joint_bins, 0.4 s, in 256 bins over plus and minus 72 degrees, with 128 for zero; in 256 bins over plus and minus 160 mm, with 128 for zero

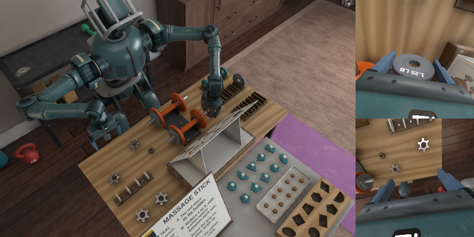R joints 122 70 -108 112 -75 99 -139, 390 -335 248, -2 -1 -100, 0 -100 1, 110. L joints 100 39 -117 88 103 -74 134, 496 227 74, -9 0 -100, 100 0 -9, 95. Torso joints 353. Base. Camera 1085 -508 1216, -46 39 -79, 67 74 -3

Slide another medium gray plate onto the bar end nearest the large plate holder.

128 128 128 128 128 128 128 255 128 126 129 127 128 128 129 197 128 128 128 128
